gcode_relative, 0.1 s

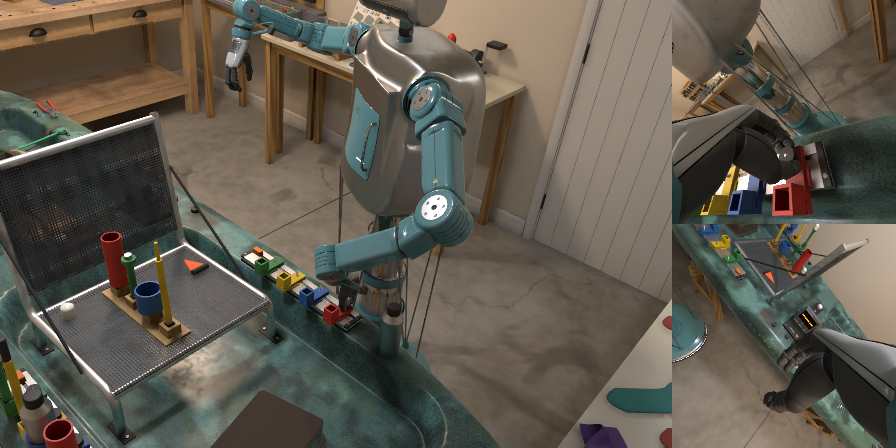R 363 -459 308, -23 -20 -95, 73 61 -31, 44, tips 15 17 125, 23 76 125, 7 76 126. L 238 324 29, 0 0 -100, 59 81 -1, 19, tips 16 -28 124, 24 -62 125, 6 -64 126. Base. Camera 662 1452 1066, -27 -79 -55, -96 28 6

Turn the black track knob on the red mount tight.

T1 G91 G1 X0.0 Y0.0 Z0.0 A0.0 B0.0 C0.0 S43.6
T2 G91 G1 X0.7 Y-0.3 Z0.0 A-0.1 B0.1 C-11.7 S4.5
